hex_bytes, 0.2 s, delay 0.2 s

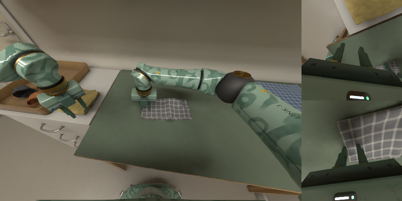R -30 436 315, -1 100 0, 100 1 -2, 27. L -292 343 230, 1 100 -1, 69 0 72, 40. Base. Head 0 50. Camera 1253, 0 77 64, 100 0 0

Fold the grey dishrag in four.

7FE80882C800800800C74800800800800800800A20800800800800800
